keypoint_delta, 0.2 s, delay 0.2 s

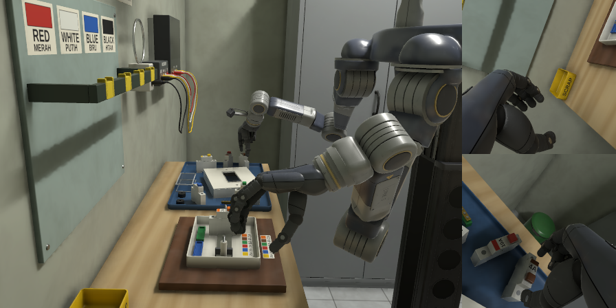R 61 397 1505, 0 100 0, -28 0 96, 36, tips 15 11 125, 15 81 125, 6 44 74, -10 40 66, -21 39 59. L 49 285 559, -42 86 -27, 84 26 -47, 46, tips 15 -16 124, 21 -77 125, 4 -78 125, -12 -78 122, -27 -80 109. Base. Camera 483, 1 26 96, 100 -2 0

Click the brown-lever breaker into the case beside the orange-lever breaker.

R500517500497500507502500491t500506500i500492500m500500499r500500500l501500500 L500500500500500500500500500t500500500i500501500m500501500r500500500l500500500
